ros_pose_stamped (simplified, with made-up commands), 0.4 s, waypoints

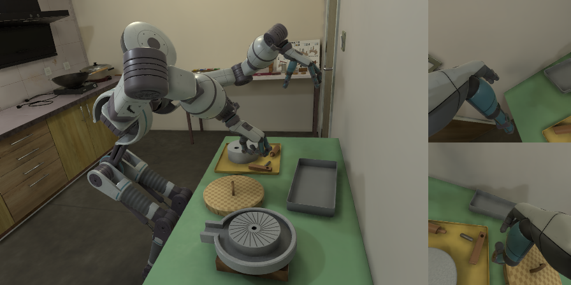R 636 -101 98, 7 10 -99, 94 -35 3, 17, tips 24 31 133, 26 82 135, 8 55 93. L 798 231 307, 0 0 -100, -100 0 0, 119, tips 22 14 152, 30 -130 154, 6 -130 154. Camera 841 -1159 678, -31 85 -42, 95 29 -10
right_pose: {position: {x: 0.6363, y: -0.1006, z: 0.0979}, orientation: {x: -0.819, y: -0.571, z: -0.057, w: 0.021}}
right_gripper: {position: 0.0170}
right_thumb: {thumb_x: 0.0242, thumb_y: 0.0311, thumb_z: 0.1331}
right_index: {index_x: 0.0257, index_y: 0.0824, index_z: 0.1348}
right_middle: {middle_x: 0.0084, middle_y: 0.0546, middle_z: 0.0925}
left_pose: {position: {x: 0.7976, y: 0.2308, z: 0.3072}, orientation: {x: -0.707, y: 0.707, z: 0.000, w: 0.000}}
left_gripper: {position: 0.1190}
left_thumb: {thumb_x: 0.0215, thumb_y: 0.0136, thumb_z: 0.1519}
left_index: {index_x: 0.0299, index_y: -0.1296, index_z: 0.1536}
left_middle: {middle_x: 0.0058, middle_y: -0.1301, middle_z: 0.1545}

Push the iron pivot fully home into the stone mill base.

right_pose: {position: {x: 0.6646, y: -0.0244, z: 0.0327}, orientation: {x: -0.846, y: -0.527, z: -0.077, w: 0.027}}
right_gripper: {position: 0.0161}
right_thumb: {thumb_x: 0.0243, thumb_y: 0.0323, thumb_z: 0.1335}
right_index: {index_x: 0.0253, index_y: 0.0837, index_z: 0.1352}
right_middle: {middle_x: 0.0084, middle_y: 0.0547, middle_z: 0.0933}
left_pose: {position: {x: 0.7979, y: 0.2299, z: 0.3069}, orientation: {x: -0.707, y: 0.707, z: 0.000, w: 0.000}}
